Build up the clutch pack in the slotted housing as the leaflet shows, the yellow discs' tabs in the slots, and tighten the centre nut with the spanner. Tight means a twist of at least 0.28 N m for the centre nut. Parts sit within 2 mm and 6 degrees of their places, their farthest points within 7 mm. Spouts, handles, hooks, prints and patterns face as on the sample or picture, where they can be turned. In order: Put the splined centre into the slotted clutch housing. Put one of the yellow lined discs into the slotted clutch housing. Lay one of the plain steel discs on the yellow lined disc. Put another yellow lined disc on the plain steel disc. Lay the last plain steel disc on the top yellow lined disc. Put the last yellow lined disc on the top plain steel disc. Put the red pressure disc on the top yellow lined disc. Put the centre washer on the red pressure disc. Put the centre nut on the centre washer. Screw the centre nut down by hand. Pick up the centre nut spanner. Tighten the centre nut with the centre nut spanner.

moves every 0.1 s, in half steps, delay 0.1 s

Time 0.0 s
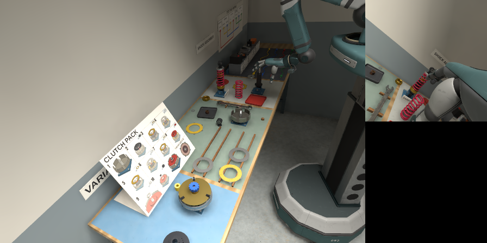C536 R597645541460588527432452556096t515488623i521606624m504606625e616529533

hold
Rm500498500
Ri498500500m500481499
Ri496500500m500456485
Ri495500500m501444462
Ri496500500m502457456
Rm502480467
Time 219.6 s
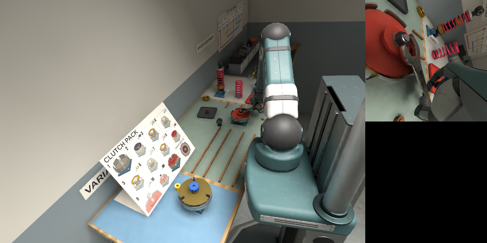C536 R590691524536593512474498596006t519532606i519561607m506545563e574564449

R492490495
R492490495498500501500
R492492495
R492492495
R493492494500500500500
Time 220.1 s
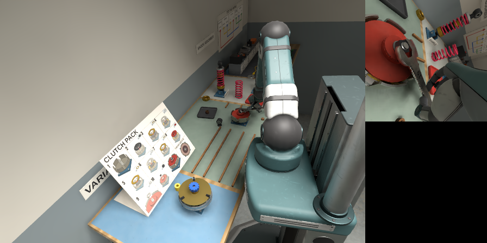C536 R587689522534593511474498596006t518532606i519561608m506545563e573562448

R497494497
hold
hold
R501500497501502502500
R502500495500508504500
R504500492498510507500
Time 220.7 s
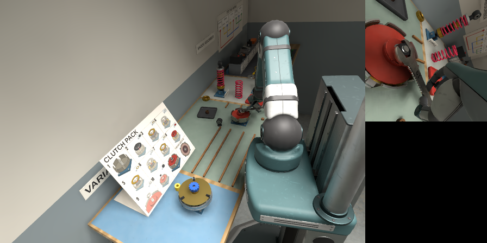C536 R587689522534593512474497597006t519532606i519561607m506545563e573561448

R504500492497510510500
R504500492497510510500
R504500492499510509500
R503500490498510507500
R503500490498510507500
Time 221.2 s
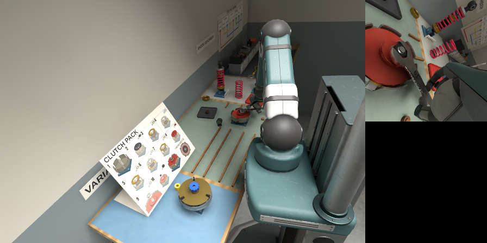C536 R587689520528596507482498598006t519532606i519561607m506545563e574561447

R501500491498510507500
R501500491500510506500
R501500491500510506500
R501500491500510506500
R501500491500510506500
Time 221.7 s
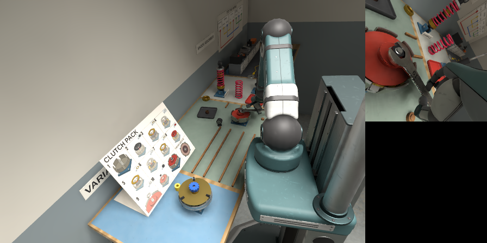C536 R587689518522597505491498600006t519532606i519561607m506545563e574560446

R501500491500510506500
R501498491498510507500
R501498491498510507500
R501500491501510508500
R501500491501510508500
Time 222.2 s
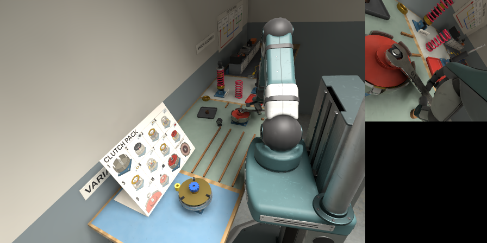C536 R587689516516599502500498600006t519532606i519561607m506545563e575559446

R499500492500510506500
R498500490500510506500
R498500490501510508500
R498500490501510508500
R498500490500510506500
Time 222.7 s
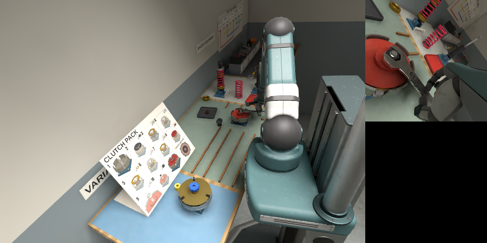C536 R587689514509600501509498600006t519532606i519561607m506545563e575559445

R498500490502508506500
R498500490502510506500
R498500490501510508500
R498498490501510508500
R498498490503510507500
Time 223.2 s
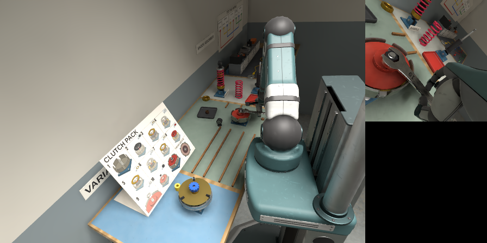C536 R587690511503600502518498598006t519532606i519561607m506545563e576558444

R498500490502510506500
R497500491502510506500
R497500491503510507500
R497500491503510507500
R497498491503510507500
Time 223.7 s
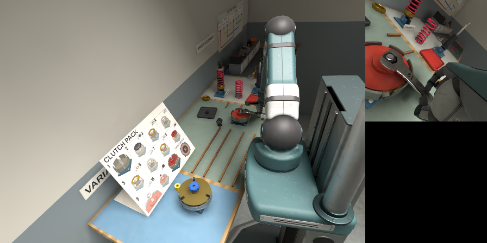C536 R586690509497600504527497596006t519532606i519561607m506545563e576557444

R497498491503510507500
R497500491502508506500
R496500489502508506500
R496500489503510507500
R496500489503510507500
